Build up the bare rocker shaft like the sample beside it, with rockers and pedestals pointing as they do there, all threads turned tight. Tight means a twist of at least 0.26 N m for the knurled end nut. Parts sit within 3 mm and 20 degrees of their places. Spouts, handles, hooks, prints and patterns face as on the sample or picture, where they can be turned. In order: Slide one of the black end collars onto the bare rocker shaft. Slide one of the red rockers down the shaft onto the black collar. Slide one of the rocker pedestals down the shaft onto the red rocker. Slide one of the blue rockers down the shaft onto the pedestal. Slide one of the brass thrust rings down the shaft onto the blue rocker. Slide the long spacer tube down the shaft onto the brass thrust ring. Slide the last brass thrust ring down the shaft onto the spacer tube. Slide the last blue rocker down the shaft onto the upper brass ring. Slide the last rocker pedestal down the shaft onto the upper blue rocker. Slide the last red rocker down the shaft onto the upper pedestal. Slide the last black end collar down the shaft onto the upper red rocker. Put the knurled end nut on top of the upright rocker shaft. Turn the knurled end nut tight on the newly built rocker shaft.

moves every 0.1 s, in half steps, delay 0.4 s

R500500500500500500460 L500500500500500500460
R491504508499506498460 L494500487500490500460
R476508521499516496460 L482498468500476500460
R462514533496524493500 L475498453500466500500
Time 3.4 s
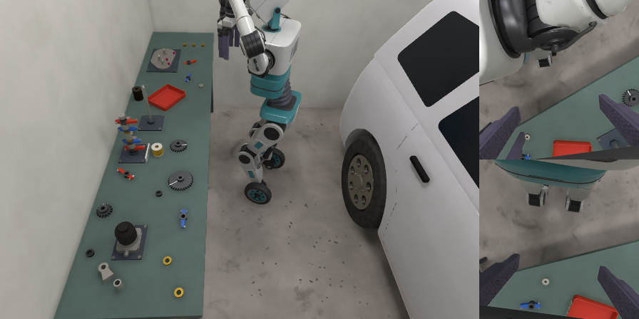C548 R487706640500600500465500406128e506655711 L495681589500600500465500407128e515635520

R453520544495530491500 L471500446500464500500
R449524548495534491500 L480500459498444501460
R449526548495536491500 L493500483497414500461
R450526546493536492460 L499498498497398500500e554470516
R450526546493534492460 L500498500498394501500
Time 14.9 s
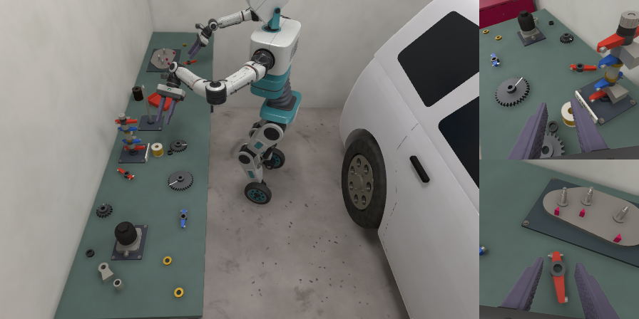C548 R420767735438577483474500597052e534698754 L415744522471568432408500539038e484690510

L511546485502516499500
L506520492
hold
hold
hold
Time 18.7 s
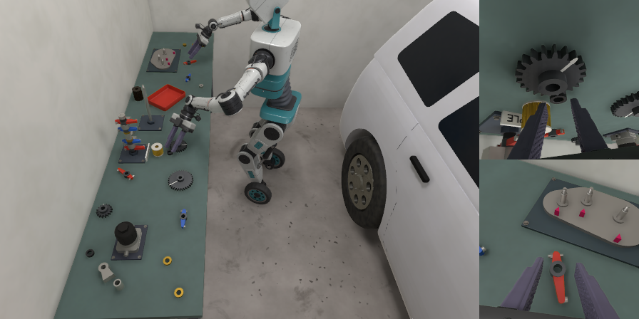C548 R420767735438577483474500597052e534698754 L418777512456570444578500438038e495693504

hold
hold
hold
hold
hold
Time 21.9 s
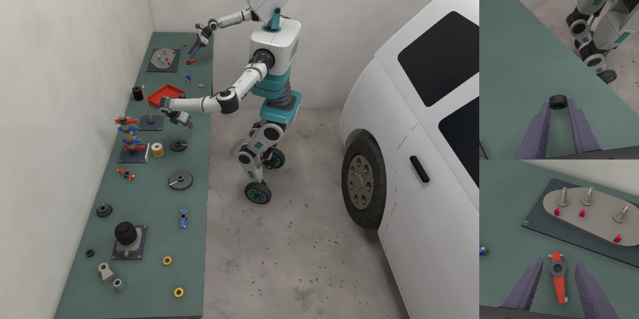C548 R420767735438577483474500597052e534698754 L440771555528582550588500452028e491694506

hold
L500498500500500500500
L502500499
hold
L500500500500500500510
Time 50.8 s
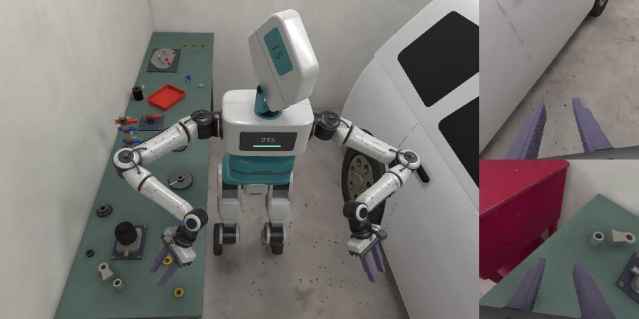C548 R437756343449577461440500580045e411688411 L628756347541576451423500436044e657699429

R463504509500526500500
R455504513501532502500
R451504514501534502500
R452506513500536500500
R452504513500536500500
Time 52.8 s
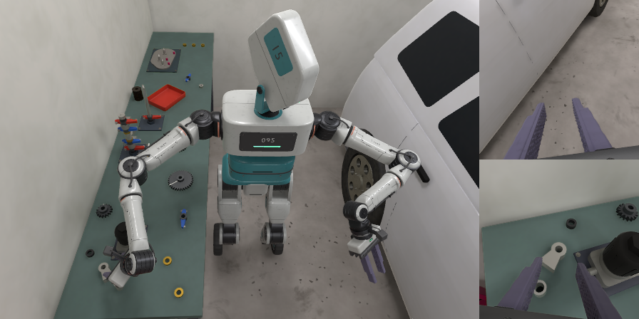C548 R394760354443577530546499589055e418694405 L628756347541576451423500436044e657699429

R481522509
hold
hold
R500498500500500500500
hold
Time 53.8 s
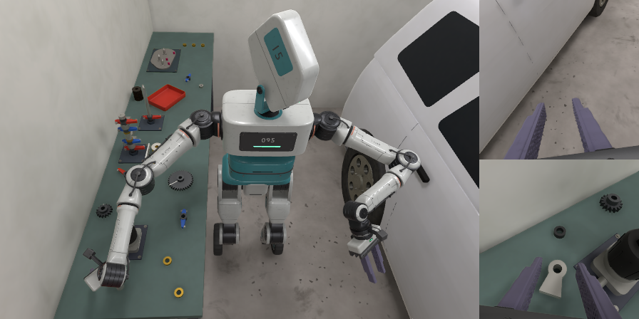C548 R383766358452577543567500574055e422698402 L628756347541576451423500436044e657699429

R491530508
R493518504
R498508501
hold
hold
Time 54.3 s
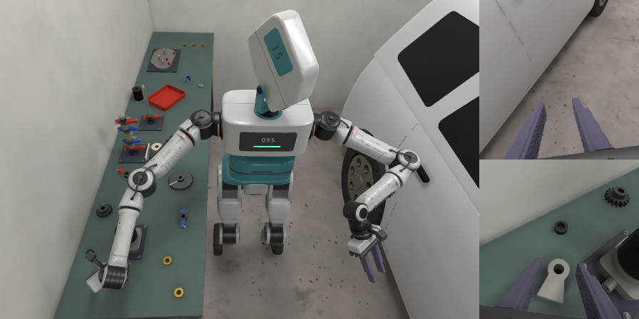C548 R381776361452577543567500574055e423704403 L628756347541576451423500436044e657699429

R500500500500500500460
R500500500500500500460
R500500500500500500460
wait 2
R500500500500500500462
hold
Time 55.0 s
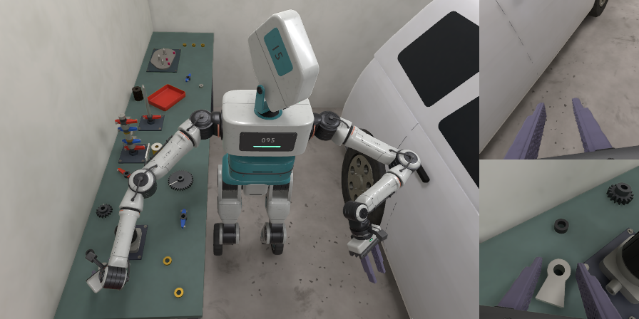C548 R380778361452577543567500574055e423704403 L628756347541576451423500436044e657699429

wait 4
R505474496500494500500
R509446492500486500500
R515436487500476500500
R522438483500468500500e466456522
R525446480500464500500
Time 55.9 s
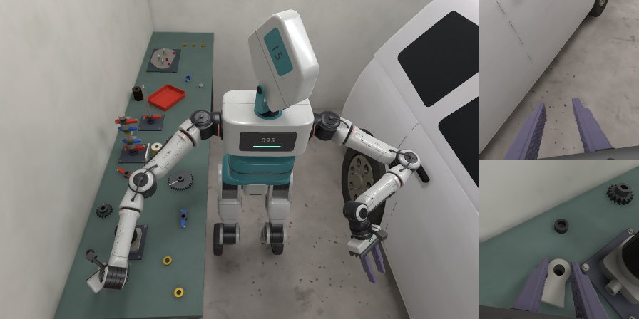C548 R381776360451577542565500576035e421703404 L628756347541576451423500436044e657699429

R528454481502464499500
R528460481502464499500
R528462478500462500500
R528464478500462500500
R528464478500464500500
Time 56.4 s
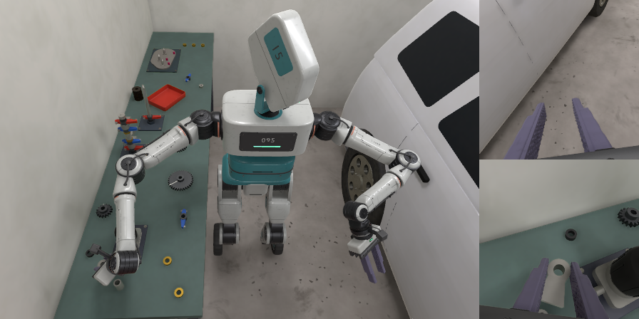C548 R387760356441577525540500592035e412693411 L628756347541576451423500436044e657699429

R530464479500464500500
R530464479500462500500
R530464479500462500500
R531462478500464500500
R531464478502464499500
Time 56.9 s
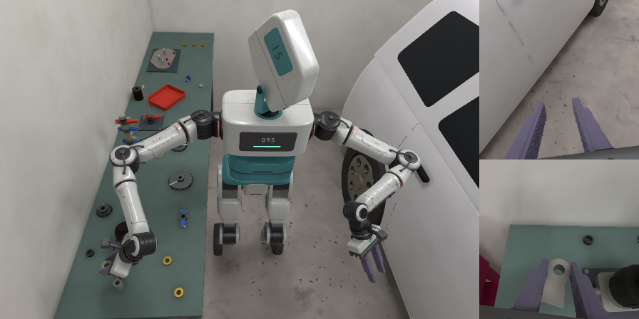C548 R395750350436577503504500600035e408688416 L628756347541576451423500436044e657699429

R531464478500464500500
R533464479500462500500
R533462479500462500500
R533464479500464500500
R534464478500464500500
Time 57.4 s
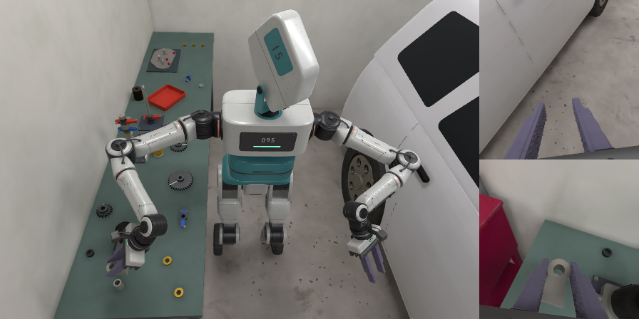C548 R403740344439577480469500595035e404685421 L628756347541576451423500436044e657699429

R535464480500462500500
R535462480500462500500
R534462481500462500500e492486518
R535464482500462500500
R535464482500464500500
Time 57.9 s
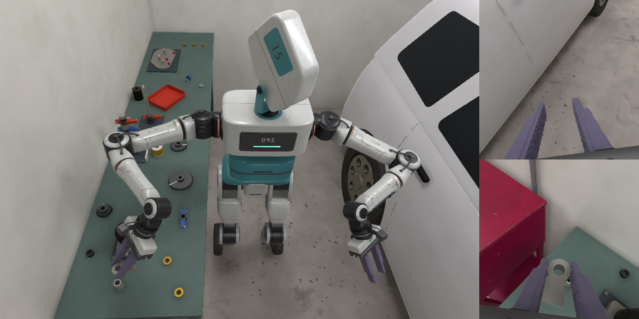C548 R413730338450576459437500577035e402682426 L628756347541576451423500436044e657699429

R535464482502464499500
R537464481502462499500
R537462481499462498500
R536464484499462498500
R536464484500462500500
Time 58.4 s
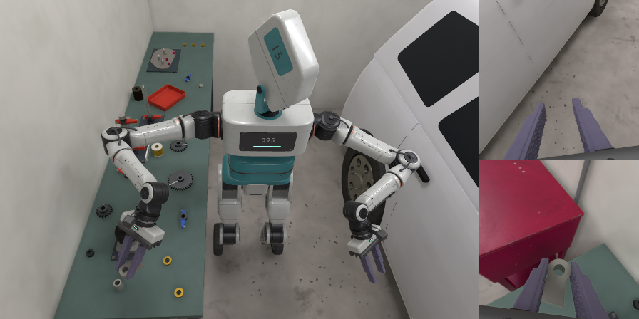C548 R422720333467577445413499550035e400680429 L628756347541576451423500436044e657699429

R536462484500464500500
R536464484500464500500
R531470486498468501500
R525476492497474500500
R514486495500486500500
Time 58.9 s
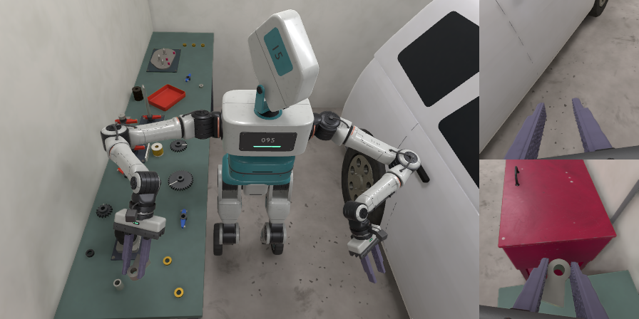C548 R432710328490577437401500516035e399679431 L628756347541576451423500436044e657699429

R504494499
R500498500500500500500
hold
B499500499
B494500494
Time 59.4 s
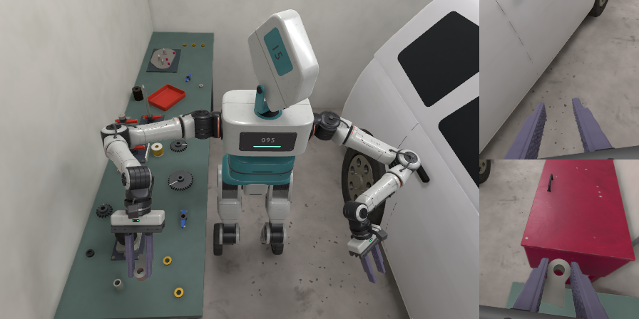C548 R438705325502577436400500497035e400678430 L628756347541576451423500436044e657699429

B486500483
B476501470
R497498505 L497496503 B467501458
L497498500 B459502448
R498498504 L497498500 B452503439
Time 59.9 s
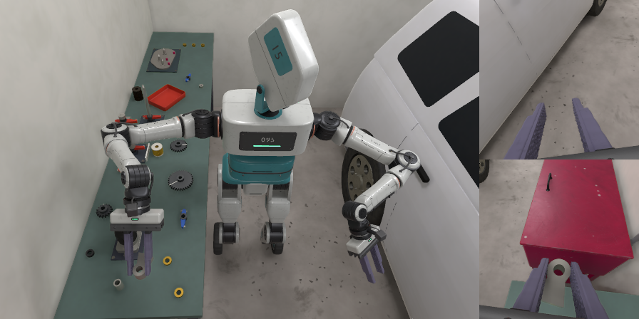C548 R434705330500577436400500499035e399678436 L625756347540577450422500438044e655699429

B447503433
R501496504 B443503429
B441504426
L500500500 B441505425
L500500500 B443504427
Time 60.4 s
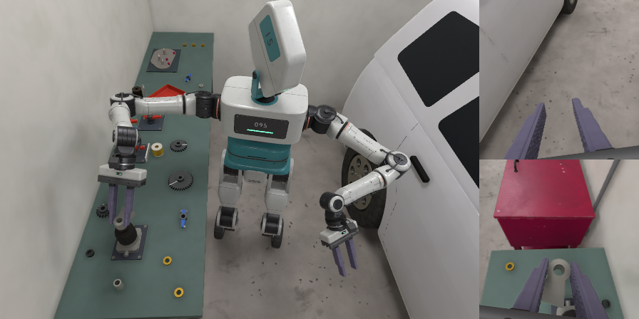C548 R407705377487577437402500520035e394678488 L597756353529577443411500455044e644699427

B446503431
B450503437
B456503444
B464502454
L503502497 B472501465
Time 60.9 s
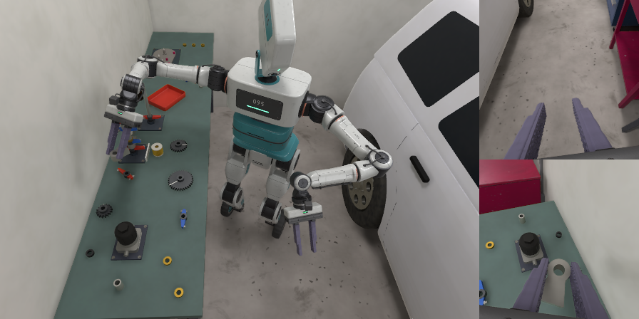C548 R387705448470576443412500547035e406678557 L562756372512576437402500482044e628699429

R499502496 B482500477
R500500494 L502502499 B492500489
L502502499 B499500494
B503500489
R500500500 B506500478
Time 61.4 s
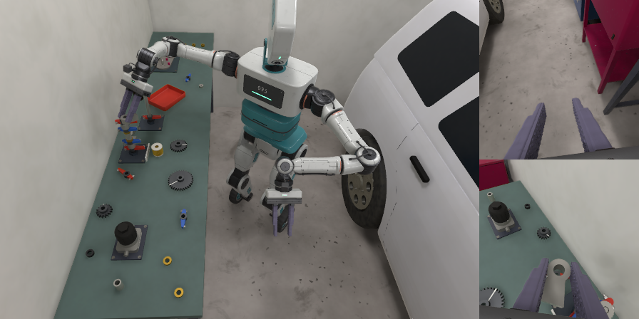C548 R386705490461576448420500560035e422678594 L546756386501576435400500498044e620699432

L497500500 B508500467
R498500501 B509499457
R500500503 B511499448
L498498501 B513499441
R498500501 B515499435
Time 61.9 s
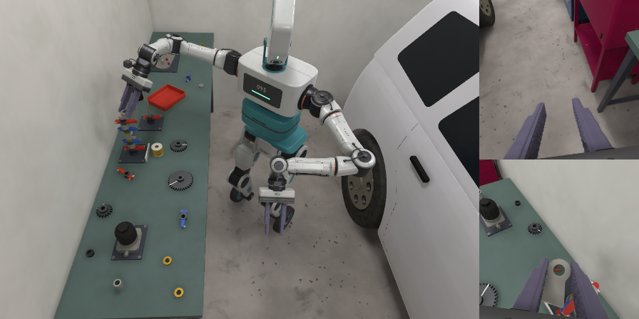C548 R381705499457576452425500566035e424678601 L534756385497576436400500505044e611699426

L498500501 B516499430
R500500503 B517499426
B518499423
B518499422
B517499423
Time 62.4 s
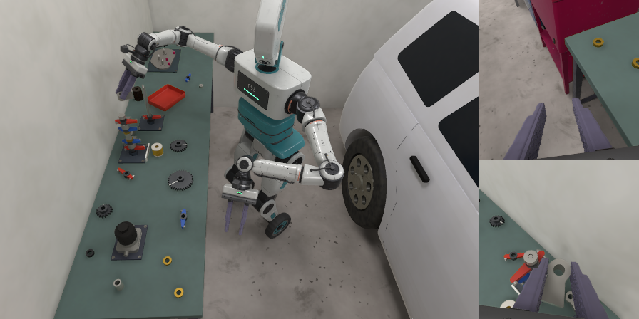C548 R368705535447576463442500581035e434678625 L491756388482577438404500528044e575699410

R500498500 B517499425
B516499428
B515499433
B514499440
R502498499 B513499448
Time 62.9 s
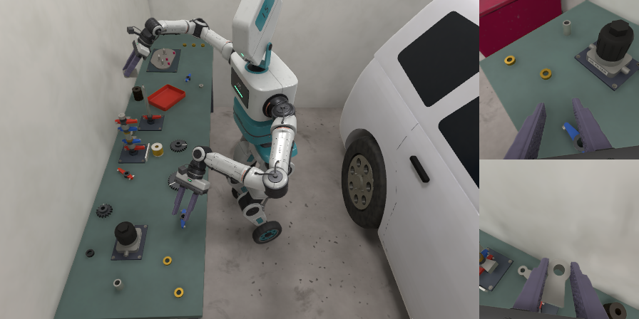C548 R365705583439576480469500595035e454678649 L439756407465577446416500555044e526699403

B510499456
L502500499 B508500465
R502498499 B506500475
R499498496 B503500485
L502500496
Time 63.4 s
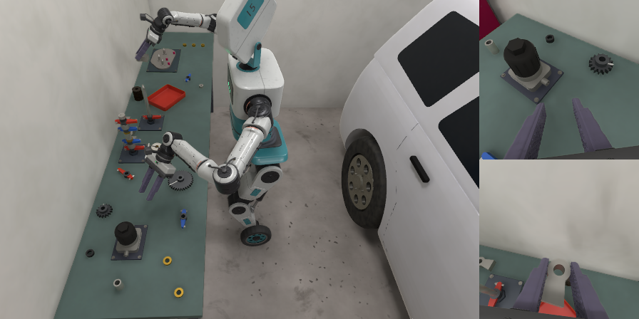C548 R371705619436577494490500600035e473678663 L405756431454577455431500572044e489699407

hold
hold
hold
hold
hold
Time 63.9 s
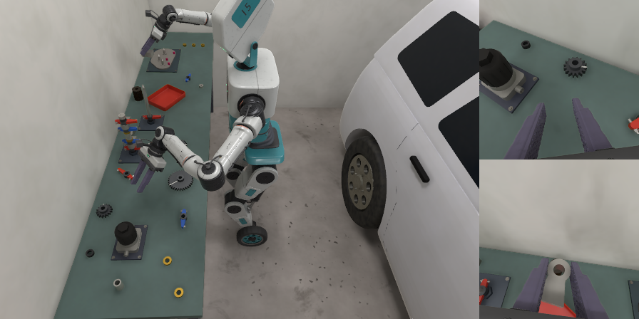C548 R374705626436576497495500600035e478678666 L398756436451576458435500576044e481699409

R502498487500490500500 L516504478500490500509
R502500475500480500500 L531510454500480500500
R504500465500472500500 L544516432500472500500
R504500459500466500500 L552518420500466500500
R504498456500462500500 L554518416500464500500
R504500454500462500500 L555518414500464500500
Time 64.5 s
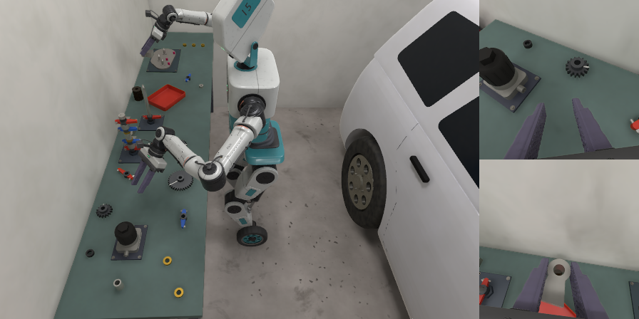C548 R374705624436577494490500600035e478678666 L401757433453576455431500572044e484699408

R504500454500464500500 L554516413500462500500
R506500455500464500500 L551514413500462500500
R507500457499462498500 L548512412499464498500
R507502457499462498500 L547512411499464498500
R507500457500464500500 L543508409500462500500
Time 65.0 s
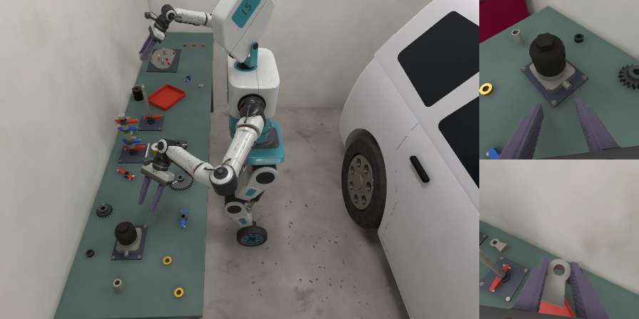C548 R375705612442577473458500591035e476679665 L415761411470577443411500546053e495698403

R507500457500464500500 L539506408500464500500
R508500458498462501500 L538504410500464500500
R510500457500462500500 L540500415500464500500
R508500458500464500500e473494478 L541498419500464500500
R508500458501464502500 L542498421500464500500
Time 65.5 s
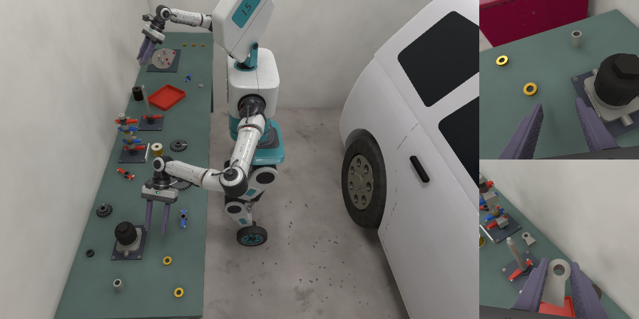C548 R377706600455577454429500570035e470680661 L428764385492577436401500512053e501696401

R510500460501464502500 L543496425500464500500e497494500
R510500460500464500500 L544494426498464501500e490494501
R508500461500464500500 L544498426497464500500
R508500461500462500500 L544506429499466498500
R508502461500462500500 L536518441500474500500
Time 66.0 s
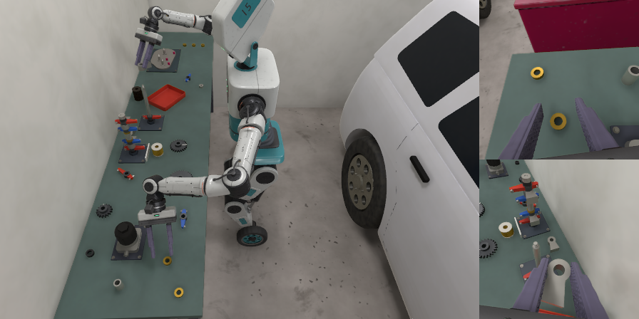C548 R379706588474577441409500541035e461679655 L439765362515577438403500477053e502696401

R511504461500464500500 L527524455498482501500
R510506462500464500500 L516516476
R508512464500466500500 L506504492500498500500
R507524472500472500500
R505532482501480502500 L498500501
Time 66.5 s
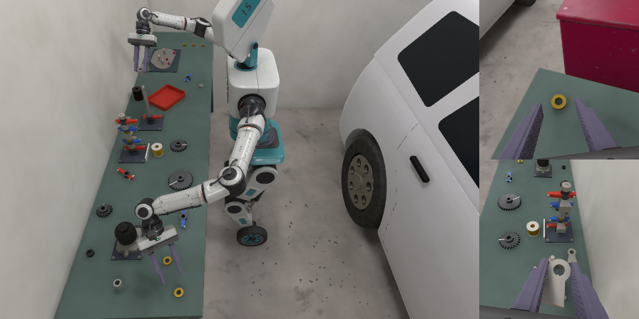C548 R382706577496576436400500506035e451679643 L450767344533577445414500448053e497697402

R502522490500490500500
R500506497500498500500
hold
hold
R500512494
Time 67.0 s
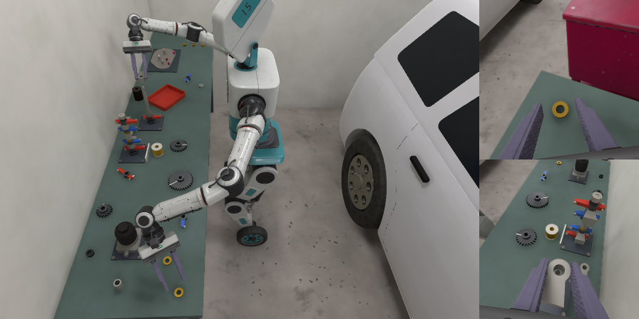C548 R384712570513577437402500480035e444680633 L451768342534577446416500446053e497698402

R499524490500502500500
R499530493
R500534497
R500556500
R500580500
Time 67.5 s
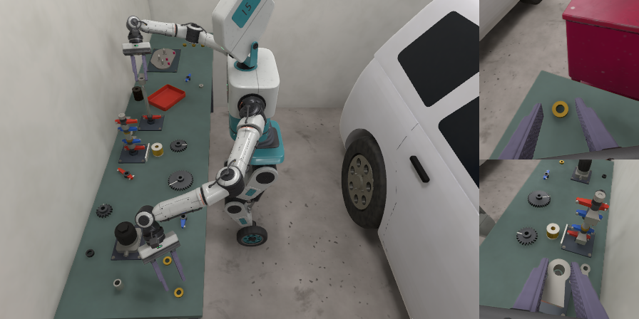C548 R384714569513577437402500480035e444682634 L451768342534577446415500447053e497698402

R500596500
R500604500
R500608500
R500608500
R500600500
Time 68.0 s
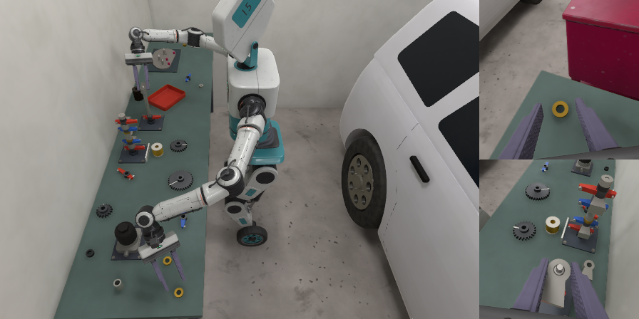C548 R384730568513576437402500480035e445691636 L451768342534577446415500447053e497698402

R500584500e501530492
R500552500
R500522500500500500515
R500506500
hold
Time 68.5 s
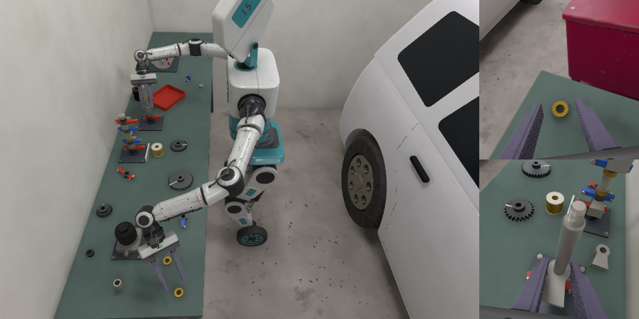C548 R384759568513576437402500480035e446703635 L451768342534577446415500447053e497698402

hold
hold
hold
hold
hold
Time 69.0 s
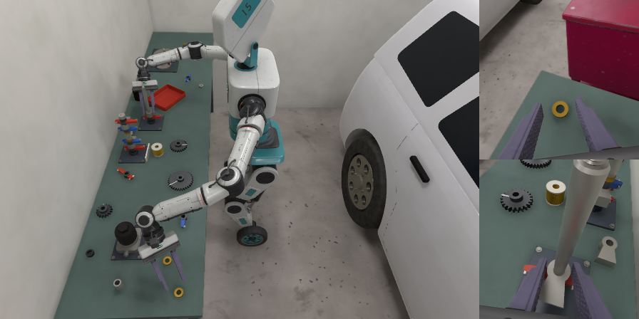C548 R384764568513576436402500480050e446704634 L451768342534577446415500447053e497698402

R496482520
R493464541
R493458565503502500500
R496464583503502500503
R511478597504506502500
R526492599506508500500
R535502600508510501500
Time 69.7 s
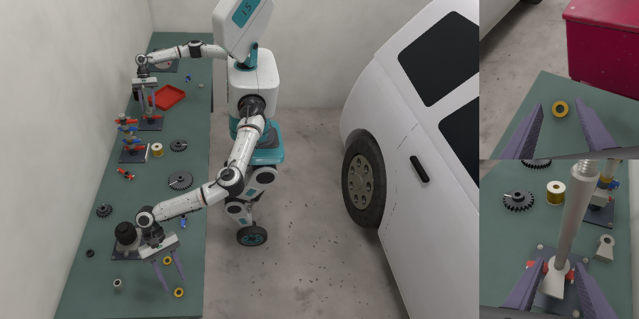C548 R383759574513576437402500480050e447701637 L451768342534577446415500447053e497698402

R538506597508512501503
R538508597508512501500
R538508597508512501500
R539508596508512501500
R540508598509510498500
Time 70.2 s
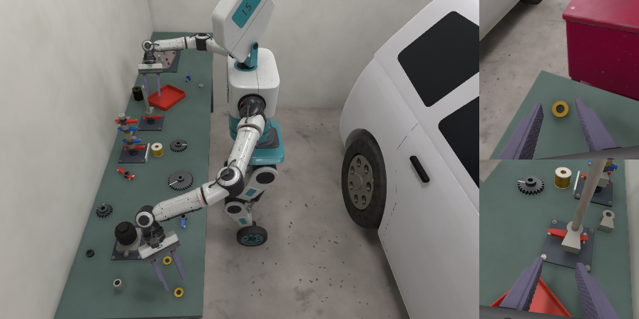C548 R388756601507580441401500488053e460698653 L451768342534577446415500447053e497698402

R539508599509510498500e548486530
R538508597508512501500e550482530
R538506597508512501500
R540506598509512498500
R540508598509512498500
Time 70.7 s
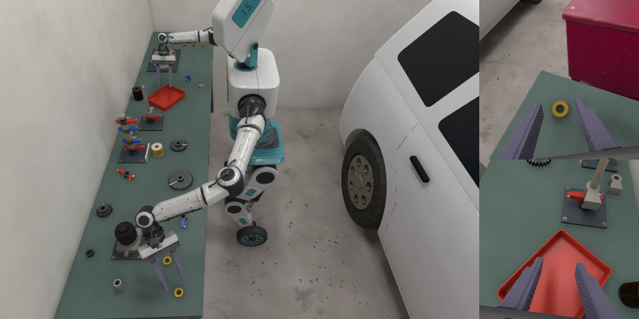C548 R399758628500585447400500499053e476696665 L451768342534577446415500447053e497698402

R539508599510512499500
R539508599510510499500
R540508598509510498500
R539512596509512498500
R537518590509512498500
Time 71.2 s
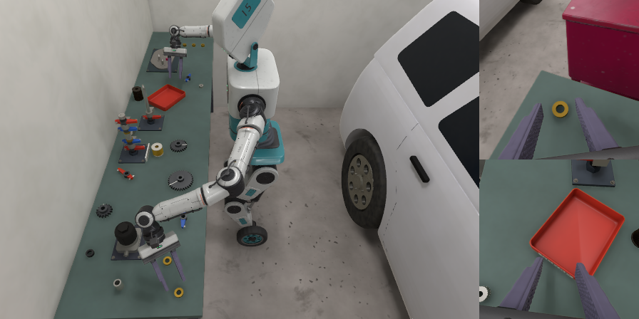C548 R410760655495589454401500511053e488693671 L451768342534577446415500447053e497698402

R529528570507510499500
R520534544506506498500
R509524519
R500508506
hold
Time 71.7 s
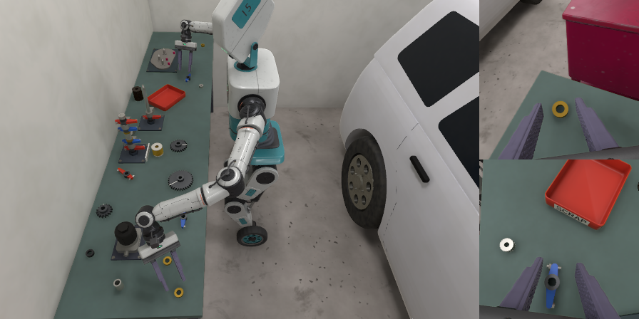C548 R421763681491592462402500522053e493693672 L451768342534577446415500447053e497698402

hold
hold
hold
R498522494
R498544489
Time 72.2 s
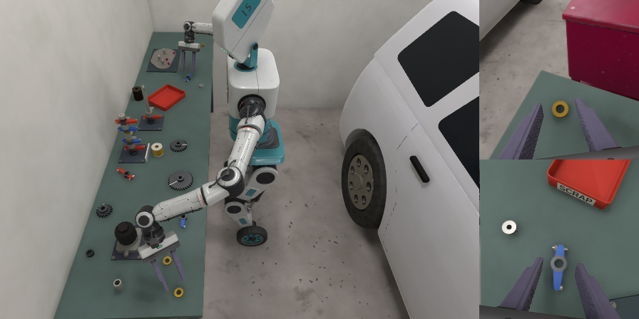C548 R423767685492593464403500524053e492693672 L451768342534577446415500447053e497698402

R498550489500498500500
R498546491
R499532493
R499518496
R500508497
hold
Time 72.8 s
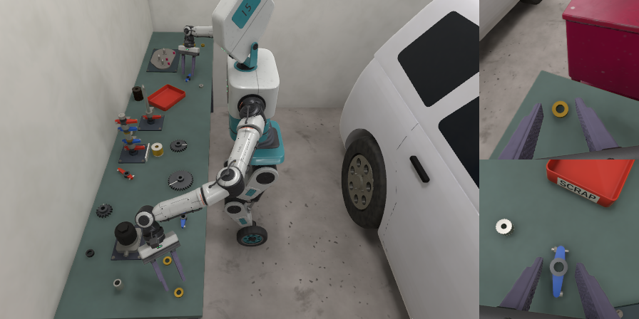C548 R422776683492593464403500523053e491696671 L451768342534577446415500447053e497698402

hold
R498500501500500500460
R498500501500500500460
R500500500500500500460
hold
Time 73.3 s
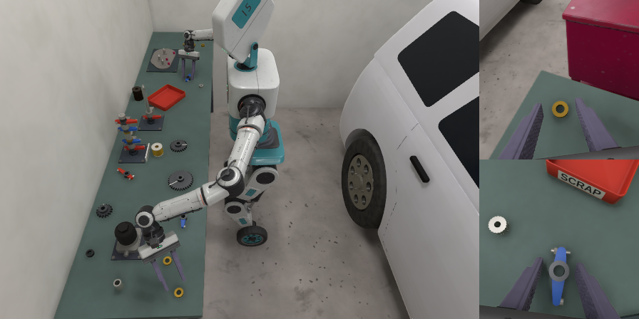C548 R422780682492593464403500523053e490697671 L451768342534577446415500447053e497698402

R500498500500500500460
R500500500500500500490
R500500500500500500490
R500500500500500500490
hold
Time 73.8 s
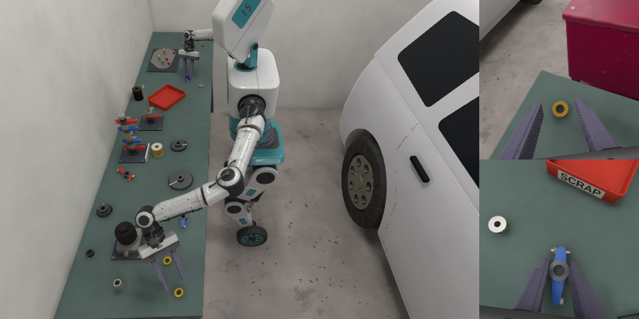C548 R422780683492593464403500523031e490697671 L451768342534577446415500447053e497698402

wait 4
R493474492500504500500
R486448481500508500500
R471436461500516500500
R457436442500526500500
R446440430500530500500
R444446424500532500500
R446450420500534500500
R451452417500532500500e492488499
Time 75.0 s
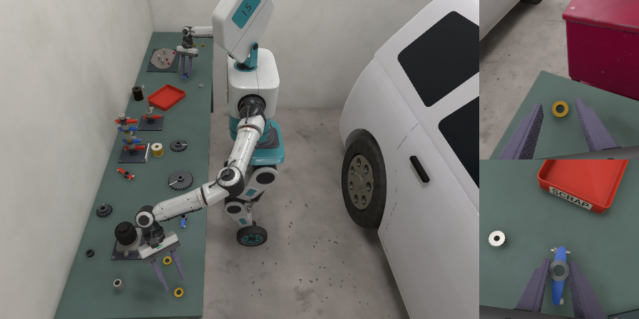C548 R417769676488593465405500532031e494693672 L451768342534577446415500447053e497698402

R457448415498530501500
R464448414500530500500
R470446412500528500500
R476446412497526500500
R479444412497526500500
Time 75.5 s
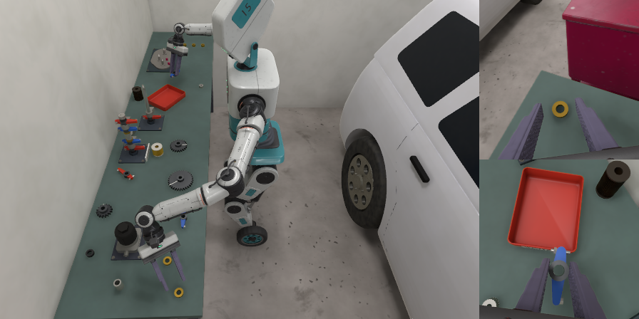C548 R403755655479593471419500559031e492690672 L451768342534577446415500447053e497698402

R482444412499526498500
R482444410500524500500
R482446410500524500500e448480474
R482448410498526501500e444476469
R482450410497526500500
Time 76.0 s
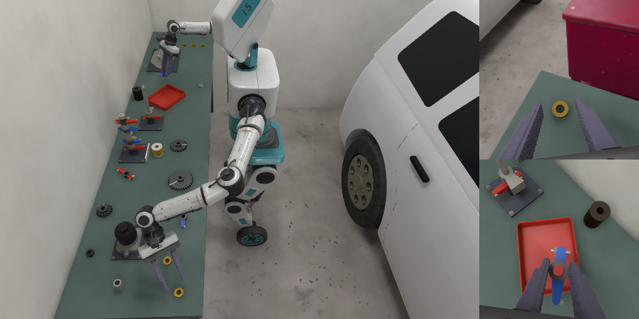C548 R395740630472593478437500578031e483689669 L451768342534577446415500447053e497698402

R482450410497528500500
R479450409498528501500
R478454408500528503500
R479456407498530501500
R479462407498530501500
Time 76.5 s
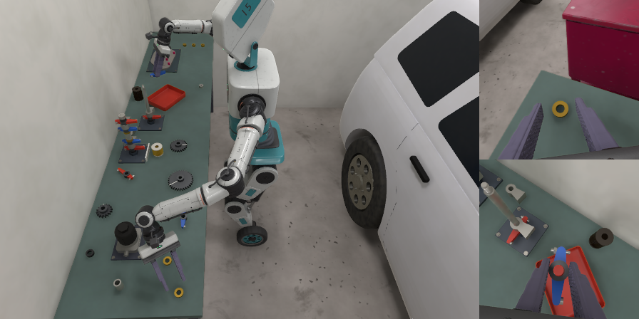C548 R390725605468593485458500591031e466683659 L451768342534577446415500447053e497698402

R479470409500530503500
R482490425500524503500
R488508447498516501500e473488452
R493510474498508501500e488490474
Re496498493
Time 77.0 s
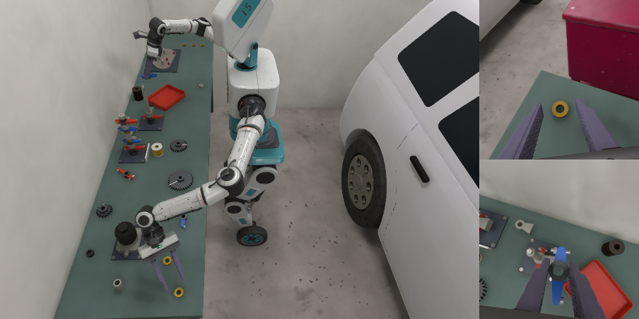C548 R384714579463593494485500599031e448675639 L451768342534577446415500447053e497698402

hold
R501500502499500498500
hold
hold
R503510500
